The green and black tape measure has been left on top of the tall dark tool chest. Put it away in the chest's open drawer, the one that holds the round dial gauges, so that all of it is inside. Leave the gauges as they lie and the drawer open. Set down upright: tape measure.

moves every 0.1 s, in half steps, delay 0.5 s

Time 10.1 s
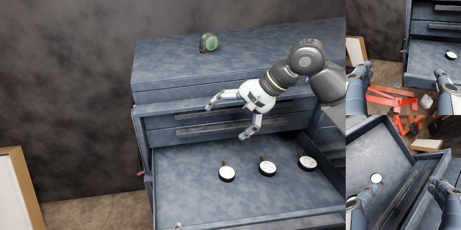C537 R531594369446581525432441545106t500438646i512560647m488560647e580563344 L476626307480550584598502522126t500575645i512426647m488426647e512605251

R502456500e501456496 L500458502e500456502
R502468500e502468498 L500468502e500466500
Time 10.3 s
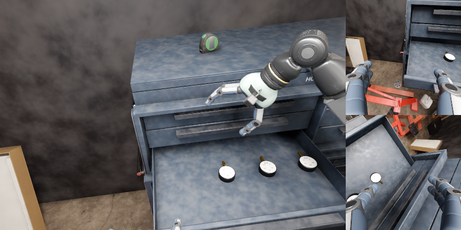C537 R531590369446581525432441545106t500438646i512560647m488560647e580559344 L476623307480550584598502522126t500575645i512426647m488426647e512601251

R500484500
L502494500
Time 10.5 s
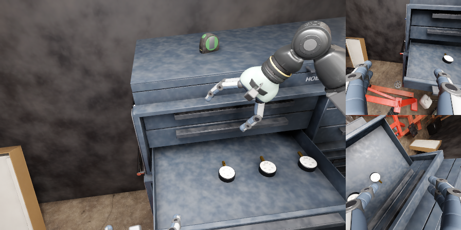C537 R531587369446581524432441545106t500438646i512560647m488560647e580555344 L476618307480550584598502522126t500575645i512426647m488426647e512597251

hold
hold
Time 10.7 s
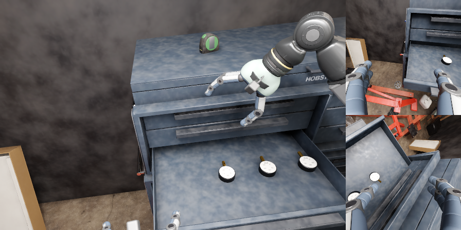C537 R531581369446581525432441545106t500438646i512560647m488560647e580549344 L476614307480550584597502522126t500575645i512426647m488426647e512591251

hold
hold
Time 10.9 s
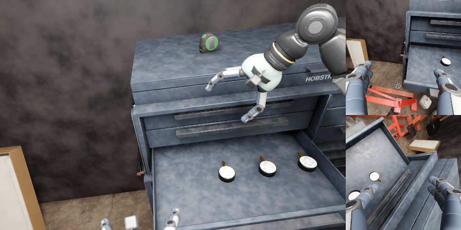C537 R531580369446581525432441545106t500438646i512560647m488560647e580547344 L476612307480550584597502522126t500575645i512426647m488426647e512589251

R503480515509496496500
R503462531516490491500
R504442552526486485500
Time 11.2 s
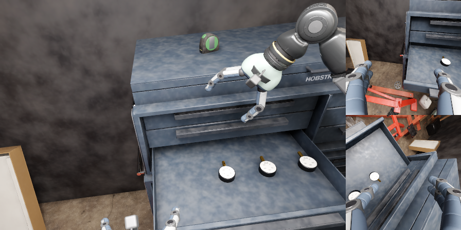C537 R531580369446581524432441545106t500438646i512560647m488560647e580547344 L476612307480550584597502522126t500575645i512426647m488426647e512589251

R504432563531482480500
R506426573535480479500
R507428577538478478500
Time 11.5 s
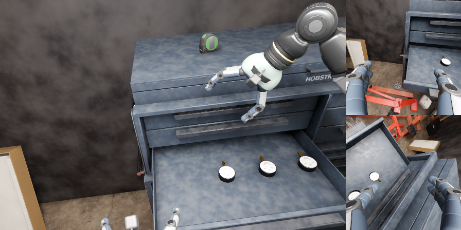C537 R531580369446581525432441544106t500438646i512560647m488560647e580547344 L476612307480550584597502522126t500575645i512426647m488426647e512589251

R507436586538478478500
R506446590536478475500
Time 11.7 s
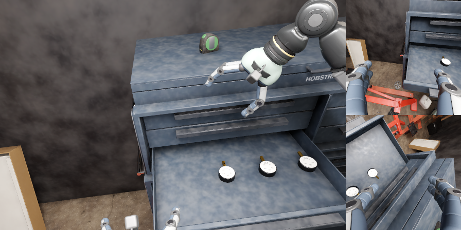C537 R531576372448581527429441539106t500438646i512560647m488560647e579544344 L476612307480550584598502522126t500575645i512426647m488426647e512589251

R505458595536480475500
R504468599536480475500
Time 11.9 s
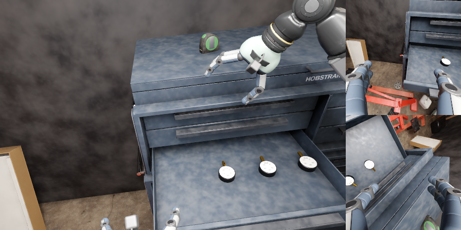C537 R532569379452581534423442527106t500438646i512560647m488560647e577536348 L476612307480550584598502522126t500575645i512426647m488426647e512589251

R503476603536480475500
R503480605537478474500
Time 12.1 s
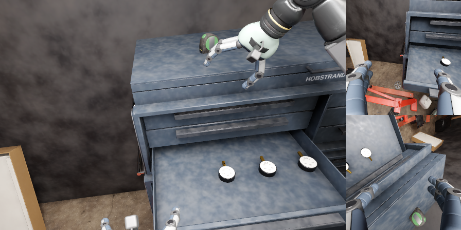C537 R532564384454580538419445518106t500438646i512560647m488560647e576534350 L476612307480550584598502522126t500575645i512426647m488426647e512589251

R504482608537480474500
R504484608537480474500
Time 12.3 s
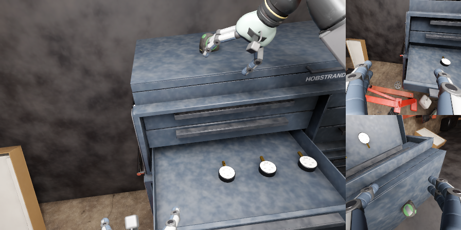C537 R533560392457579543414449506106t500438646i512560647m488560647e574529354 L476612307480550584598502522126t500575645i512426647m488426647e512589251

R503486603535482473500
R502486597532482475500
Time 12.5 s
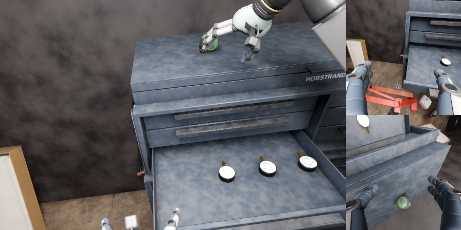C537 R533557401460577549410456496106t500438646i512560647m488560647e573527358 L476612307480550584598502522126t500575645i512426647m488426647e512589251

R503488587528484476500
R503490577525488479500
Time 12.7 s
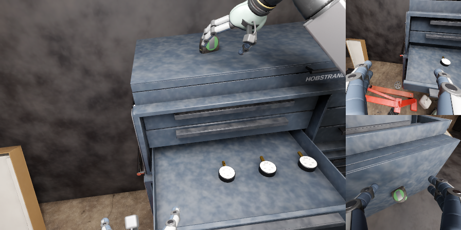C537 R534555410462575555408464486106t500438646i512560647m488560647e571527364 L476612307480550584598502522126t500575645i512426647m488426647e512589251

R504490563520490482500
R503492550516492485500
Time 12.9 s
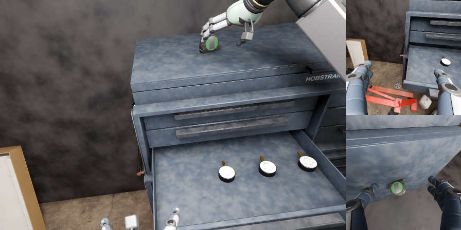C537 R534554420465571560406473477106t500438646i512560647m488560647e570527369 L476612307480550584598502522126t500575645i512426647m488426647e512588251

R500494535510494490500
R501496523508496494500
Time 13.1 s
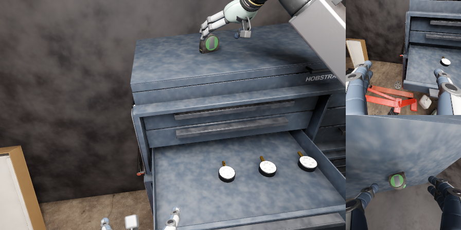C537 R534553428467568565406483470106t500438646i512560647m488560647e569527374 L476612307480550584597502522126t500575645i512426647m488426647e512588251

R501496513
hold
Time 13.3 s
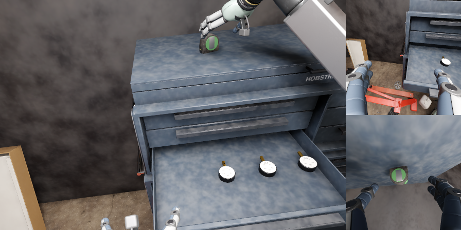C537 R535552435469566569407491466106t500438646i512560647m488560647e568527378 L476612307480550584597502522126t500575645i512426647m488426647e512588251

hold
hold
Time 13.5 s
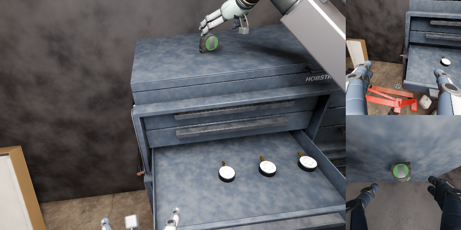C537 R535552439470564571407497463106t500438646i512560647m488560647e567528381 L476612307480550584598502522126t500575645i512426647m488426647e512588251

L500498500
hold
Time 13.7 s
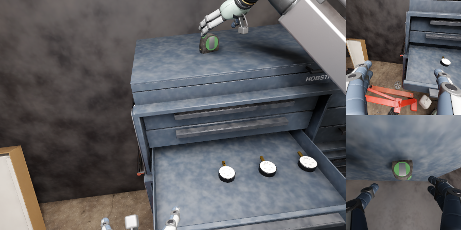C537 R535551441470563572408499462106t500438646i512560647m488560647e567528383 L476612307480550584598502522126t500575645i512426647m488426647e512588251

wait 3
R495516513t500506500i500496500m500496500
R490534526498498500500
R485552540i500496500m500496500
R482556543498498500500i500496500m500496500
R482556541t500501500i500496500m500496500
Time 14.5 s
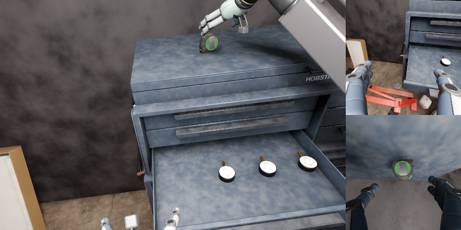C537 R535551441470563572408500462106t500438646i512560647m488560647e567528383 L476612307480550584598502522126t500575645i512426647m488426647e512588251

R486548536t500498500i500501500m500501500
R489540530t500508501i500493501m500493501
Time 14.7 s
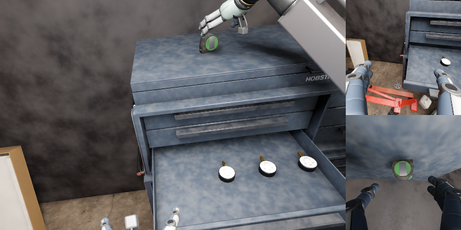C537 R535553442470563572408500462101t500440646i512559647m488559647e567528383 L476612307480550584598502522126t500575645i512426647m488426647e512588251

R490532524t500503500i500499500m500499500
R492524519t500511500i500492500m500492500
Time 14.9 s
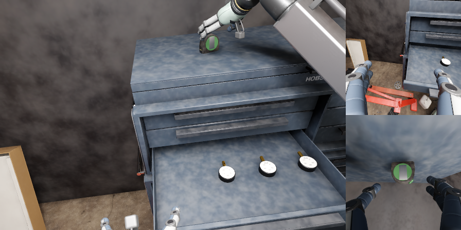C537 R533557446470563571408500461096t500443646i512557647m488557647e566532386 L476612307480550584598502522126t500575645i512426647m488426647e512588251

R495518513t500498499i500501499m500501499
Rt500509500i500493500m500493500
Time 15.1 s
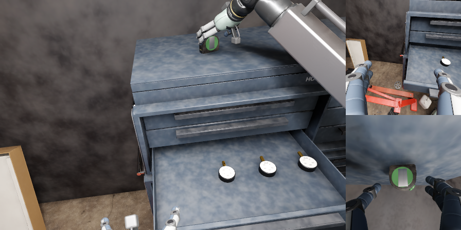C537 R531562449470564571408500461094t500444646i512554647m488554647e565536390 L476612307480550584597502522126t500575645i512426647m488426647e512588251

Rt500495500i500503500m500503500
Ri500503500m500503500
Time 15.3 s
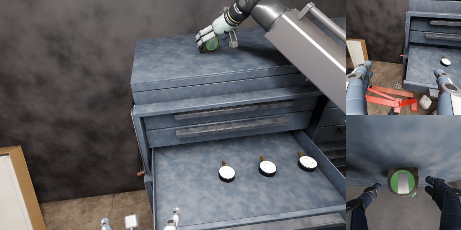C537 R531566452470564571408500461090t500446646i512553647m488553647e564539392 L476612307480550584597502522126t500575645i512426647m488426647e512588251

R500498500
hold
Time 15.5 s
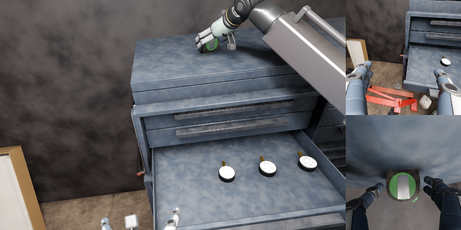C537 R530568453470564571408500461083t500450646i512550647m488550647e563541394 L476612307480550584597502522126t500575645i512426647m488426647e512588251

Rt500508500i500495500m500495500
Rt500515500i500489500m500489500
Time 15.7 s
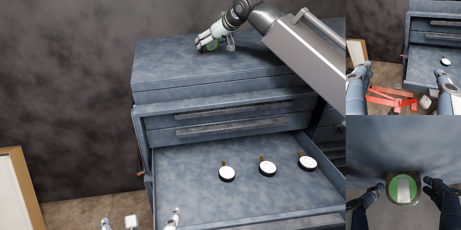C537 R530569454470564571408500461080t500452646i512548647m488548647e563542394 L476612308480550584598502522126t500575645i512426647m488426647e512588251

Rt500513500i500489500m500489500
Ri500489500m500489500
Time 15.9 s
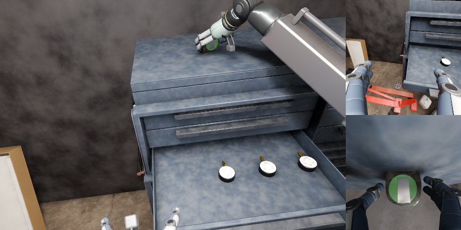C537 R530569454470564571408500461087t500447646i512551647m488551647e563542394 L476612307480550584598502522126t500575645i512426647m488426647e512588251

Rt500494500i500499500m500499500
Rt500508499i500489499m500491499
Rt500524495i500480497m500482497
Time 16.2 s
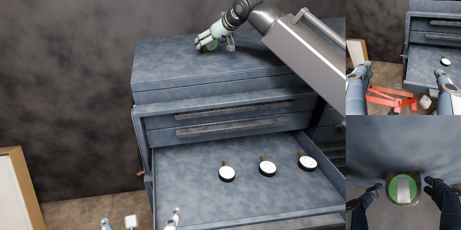C537 R530569454470564571408500461087t500447646i512552647m488552647e563542394 L476612307480550584598502522126t500575645i512426647m488426647e512588251

Rt500532492i500474495m500476495
hold
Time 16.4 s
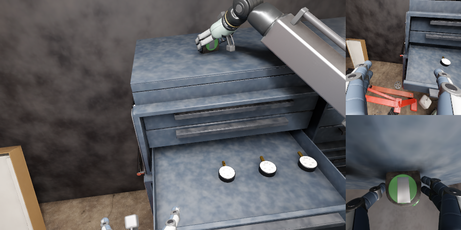C537 R530569454470564571408500461070t500457646i512544647m488544647e563542394 L476612307480550584598502522126t500575645i512426647m488426647e512588251

Rt500536490i500468493m500470493
R500496500i500467492
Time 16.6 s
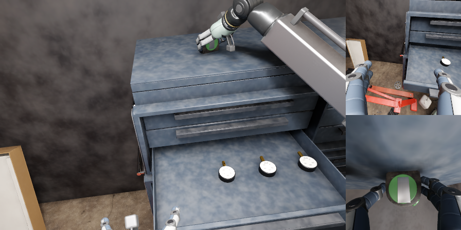C537 R530569454470564571408500461069t500456646i512543647m488541647e563542394 L476612307480550584598502522126t500575645i512426647m488426647e512588251

R500490498
R501480496i500468492m500471493
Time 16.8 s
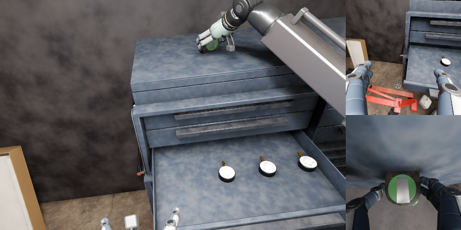C537 R530569454470564571408500461065t500458646i512541647m488539646e563542394 L476612307480550584598502522126t500575645i512426647m488426647e512588251

R504466493
R505456489
R505450489
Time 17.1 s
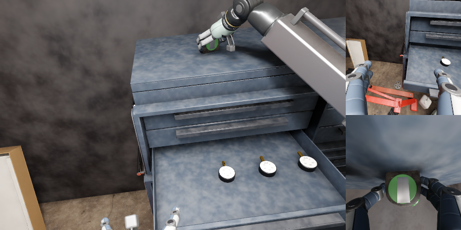C537 R530569454470564571408500461064t500458645i512540647m488538646e563542394 L476612307480550584598502522126t500575645i512426647m488426647e512588251

R505454489
R504466493
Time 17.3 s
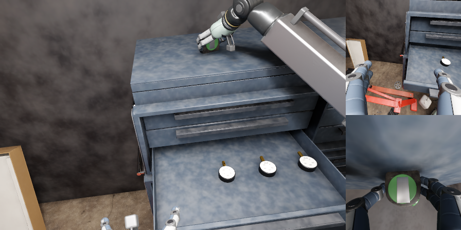C537 R530568454470564571408500461064t500458645i512540647m488538646e563542395 L476612308480550584598502522126t500575645i512426647m488426647e512588251

hold
hold
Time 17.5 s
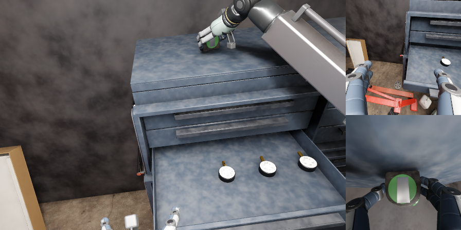C537 R530566453470564571408500461064t500458645i512540647m488538646e563540394 L476612308480550584598502522126t500575645i512426647m488426647e512588251

hold
R499496469498498498500
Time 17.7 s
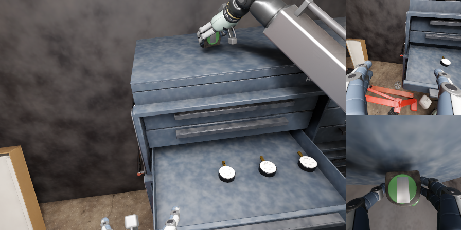C537 R530561452470564571408500461064t500458645i512540647m488538646e563535393 L476612308480550584598502522126t500575645i512426647m488426647e512588251

R494496437498496498500
R490494401498494498500
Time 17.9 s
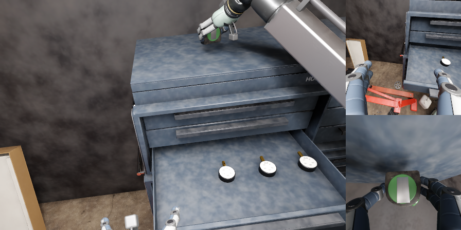C537 R530559452470564571408500461064t500458645i512540647m488538646e563534393 L476612308480550584598502522126t500575645i512426647m488426647e512588251

R486494382498492498500
R485494369498490498500
R484494363498490498500
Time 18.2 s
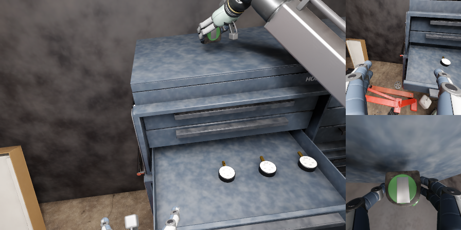C537 R530559452470564571408500461064t500458645i512540647m488538646e563534393 L476612308480550584598502522126t500575645i512426647m488426647e512588251

R485496361498490500500
R483498361498490500500
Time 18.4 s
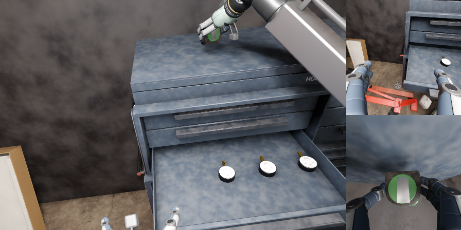C537 R530559448469564570408500460064t500458645i512540647m488538646e563533390 L476612308480550584598502522126t500575645i512426647m488426647e512588251

R483500361498490498500
R483504361497490497500
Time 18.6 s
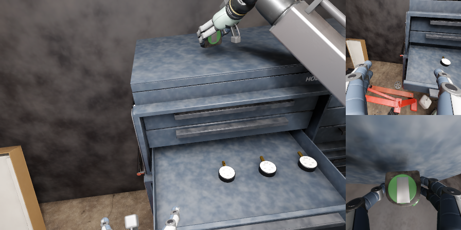C537 R528559435468565569410501457064t500458645i512540647m488538646e563533377 L476612308480550584597502522126t500575645i512426647m488426647e512588251

R483510361498490498500
R480518362498490500500
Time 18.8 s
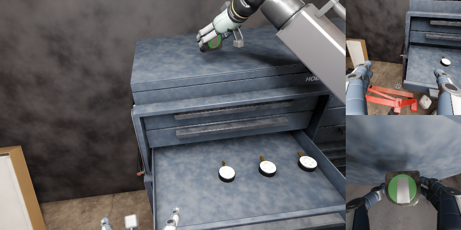C537 R527558427467565568411501455064t500458645i512540647m488538646e563533372 L476612308480550584598502522126t500575645i512426647m488426647e512588251

R478536370498490500500
R476554380498488500500
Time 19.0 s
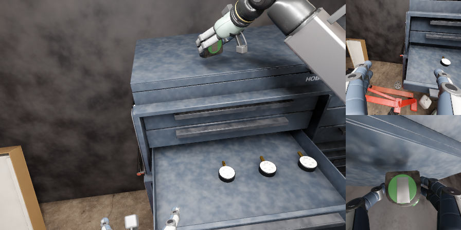C537 R526558415465565567412501453064t500458645i512540647m488538646e563534362 L476612307480550584598502522126t500575645i512426647m488426647e512588251

R474580400498488500500
R471602422498488500500
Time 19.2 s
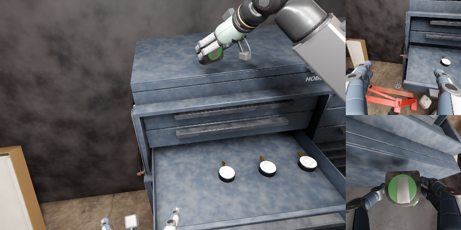C537 R524559402464566566413502450064t500458645i512540647m488538646e563534352 L476612307480550584598502522126t500575645i512426647m488426647e512588251

R469618446498488502500
R468628462500486502500
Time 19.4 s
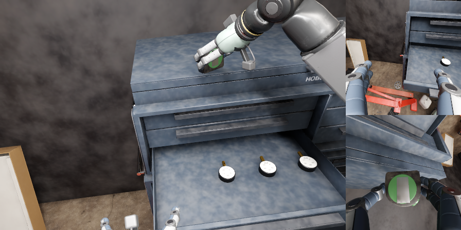C537 R523560390462566564415502448064t500458645i512540647m488538646e563536343 L476612307480550584597502522126t500575645i512426647m488426647e512588251

R468632476500486502500
R469634483500488502500
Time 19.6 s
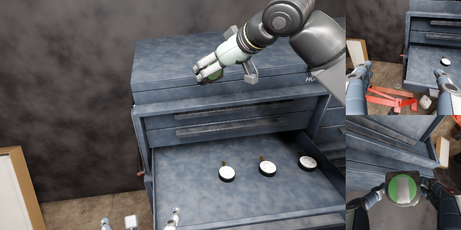C537 R520566377459567562417502444064t500458645i512540647m488538646e563543331 L476612307480550584597502522126t500575645i512426647m488426647e512588251

R470634489500488502500
R470634489502488502500
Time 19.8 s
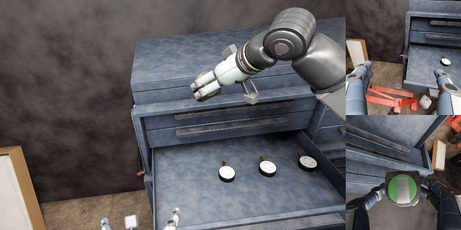C537 R518572372458567561418502442064t500458645i512540647m488538646e562547329 L476612307480550584597502522126t500575645i512426647m488426647e512588251

R471634491502488502500
R472634489502490502500
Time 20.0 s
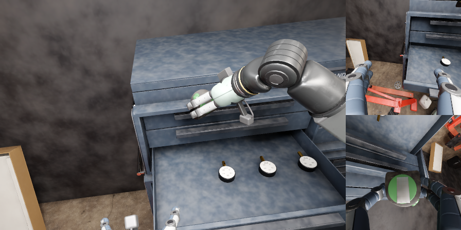C537 R515583368455567560421501439064t500458645i512540647m488538646e562556326 L476612307480550584597502522126t500575645i512426647m488426647e512588251

R473634492500490502500
R475634492502490502500
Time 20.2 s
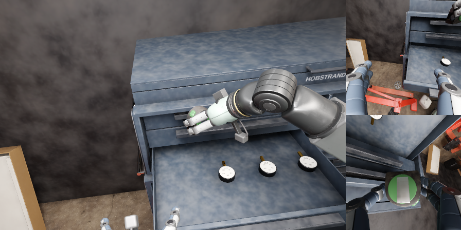C537 R512595367453566558423501436064t500458645i512540647m488538646e562566325 L476612307480550584597502522126t500575645i512426647m488426647e512588251

R479626493
R483618494502494502500
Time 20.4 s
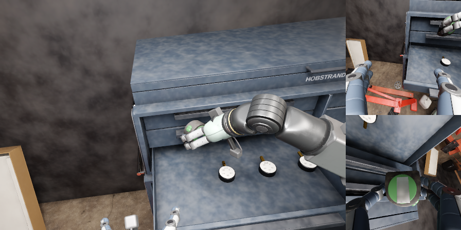C537 R508610365450566556426501433064t500458645i512540647m488538646e561581325 L476612307480550584597502522126t500575645i512426647m488426647e512588251

R489602495
R492588498500496500500
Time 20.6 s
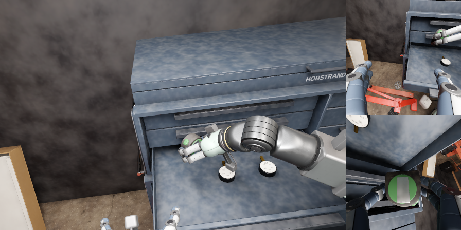C537 R506619365448565555427500431064t500458645i512540647m488538646e561586325 L476612307480550584597502522126t500575645i512426647m488426647e512588251

R496568499
R498552500
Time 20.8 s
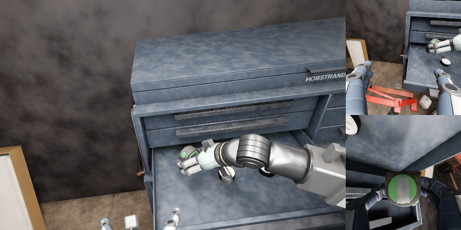C537 R504631364446565554429500429064t500458645i512540647m488538646e560596325 L476612307480550584597502522126t500575645i512426647m488426647e512588251

R500534500
R500520500
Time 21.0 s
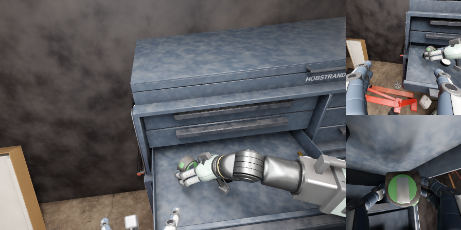C537 R502644363445564553431500428064t500458645i512540647m488538646e560608325 L476612307480550584597502522126t500575645i512426647m488426647e512588251

hold
hold
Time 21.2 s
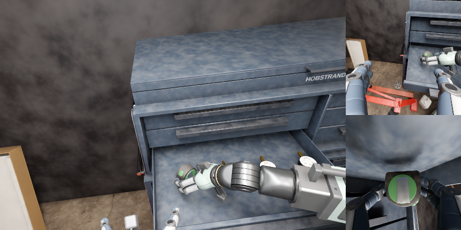C537 R501650363444564553431500427064t500458645i512540647m488538646e559611325 L476612307480550584597502522126t500575645i512426647m488426647e512588251

R502500500
hold
